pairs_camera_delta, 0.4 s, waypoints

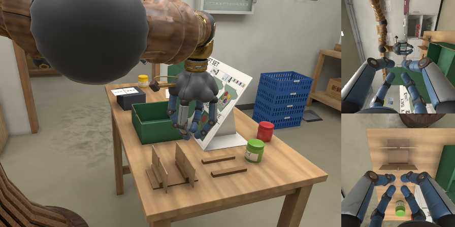R 56 50 740, -4 91 42, 45 -36 82, 28, tips 0 -24 178, 23 0 178, 0 24 178, -23 0 178. L -138 -244 1051, 32 41 -85, -70 71 8, 32, tips 0 26 179, 26 0 179, 0 -26 179, -25 0 179. Base. Camera 505, 4 -91 -42

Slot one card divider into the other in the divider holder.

R: position x=-12 y=+56 z=+23 rotation rx=+0.1 ry=+0.0 rz=+0.0 grip=-16 thumb thumb_x=+0 thumb_y=+4 thumb_z=-1 index index_x=-7 index_y=+0 index_z=-2 middle middle_x=+0 middle_y=-7 middle_z=-2 ring ring_x=+6 ring_y=+0 ring_z=-2 | L: position x=+0 y=+0 z=+0 grip=+1 thumb thumb_x=+0 thumb_y=+0 thumb_z=-1 index index_x=+0 index_y=+0 index_z=+0 middle middle_x=+0 middle_y=+0 middle_z=+0 ring ring_x=+0 ring_y=+0 ring_z=+0 | base forward=+0 left=+0 turn_left=+0.0
